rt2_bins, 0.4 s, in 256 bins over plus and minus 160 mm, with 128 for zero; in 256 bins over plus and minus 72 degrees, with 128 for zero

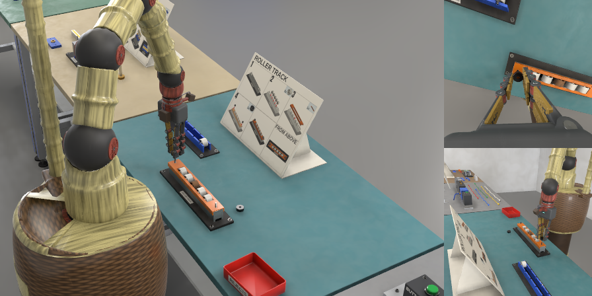R 395 420 108, 0 0 -100, 42 -91 0, 23. Camera -253 -1412 1372, 34 77 -55, 91 -41 0

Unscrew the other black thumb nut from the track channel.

0 172 117 125 128 128 59 227
